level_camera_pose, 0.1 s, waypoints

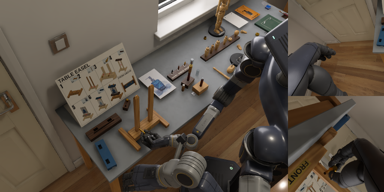R 1 1193 658, -72 0 70, -68 20 -70, 5, tips 14 35 124, 24 55 126, 6 55 125, -10 43 56, -22 42 51. L 5 840 289, 0 100 0, 98 0 -21, 96, tips 15 12 123, 21 -106 124, 4 -106 125, -13 -107 122, -28 -104 102. Base. Camera 1268, 0 80 60, 100 0 0
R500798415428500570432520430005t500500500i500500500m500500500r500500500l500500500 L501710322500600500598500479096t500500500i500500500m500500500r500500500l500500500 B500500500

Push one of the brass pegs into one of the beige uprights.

R499798415429499571431520431000t503514496i497490496m500495498r501500500l501499501
